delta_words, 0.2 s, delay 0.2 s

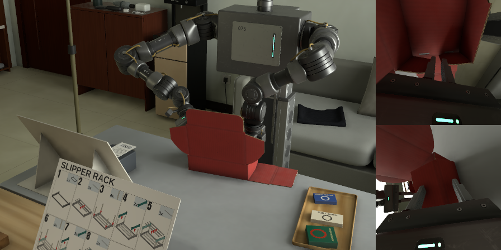R 37 832 1803, 30 64 -71, -66 67 32, 67. L 251 855 1717, 5 98 17, 56 -16 81, 15. Base. Camera 1684, 0 39 92, 100 -1 0

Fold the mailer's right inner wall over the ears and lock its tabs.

R down 2 near 2 tipaway 0 close 1 L right 7 up 31 away 8 tipnear 6 ccw 11 tipleft 4 open 55 B500500500
